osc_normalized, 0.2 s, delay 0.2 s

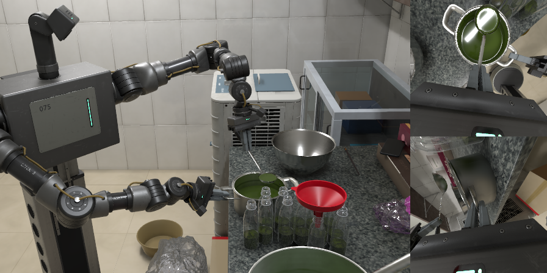R 454 376 911, 22 90 -39, -14 -36 -92, 6. L 432 513 1044, 20 -3 -98, -17 -98 -1, 5. Camera 1372 -499 1728, -69 59 -42, 67 75 -3

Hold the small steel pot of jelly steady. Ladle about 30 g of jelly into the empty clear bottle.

[0.000, 0.000, 0.000, 0.000, 0.000, 0.000, 1.00, 0.025, -0.014, 0.074, -0.012, -0.008, 0.021, 1.00]
